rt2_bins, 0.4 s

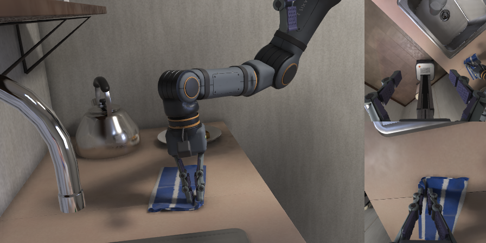R 495 -362 21, -4 4 -100, 59 -80 -6, 8. L 630 -15 358, 0 0 -100, 0 -100 0, 106. Camera 1095 157 394, -72 -64 -26, -65 76 -8

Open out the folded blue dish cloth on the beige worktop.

0 130 125 128 128 128 128 240 128 128 128 128 128 128 0
